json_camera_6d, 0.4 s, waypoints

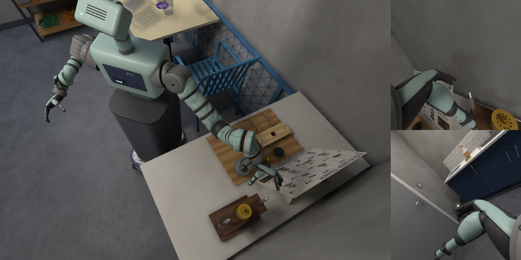R -706 -75 1064, 48 82 -31, -86 51 1, 81, tips 13 -10 103, 18 89 104, 3 90 105. L 253 204 776, -3 85 53, -99 -11 11, 81, tips 13 10 103, 20 -89 104, 5 -89 105. Base. Camera 1115, 3 -48 -88
{"right": {"position": [-0.706, -0.075, 1.064], "rotation": [-0.168, -0.263, -0.950, -0.860, 0.510, 0.010], "gripper": 0.081, "thumb": [0.013, -0.010, 0.103], "index": [0.018, 0.089, 0.104], "middle": [0.003, 0.090, 0.105]}, "left": {"position": [0.253, 0.204, 0.776], "rotation": [-0.149, 0.522, -0.840, -0.988, -0.106, 0.110], "gripper": 0.081, "thumb": [0.013, 0.010, 0.103], "index": [0.020, -0.089, 0.104], "middle": [0.005, -0.089, 0.105]}, "base": [0.000, 0.000, 0.000]}

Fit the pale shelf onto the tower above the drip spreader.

{"right": {"position": [-0.705, -0.075, 1.064], "rotation": [-0.168, -0.264, -0.950, -0.860, 0.510, 0.011], "gripper": 0.081, "thumb": [0.013, -0.010, 0.103], "index": [0.018, 0.089, 0.104], "middle": [0.003, 0.090, 0.105]}, "left": {"position": [0.326, 0.132, 0.884], "rotation": [-0.361, 0.566, -0.741, -0.930, -0.283, 0.236], "gripper": 0.081, "thumb": [0.013, 0.010, 0.103], "index": [0.020, -0.089, 0.104], "middle": [0.005, -0.089, 0.105]}, "base": [0.000, 0.000, 0.000]}
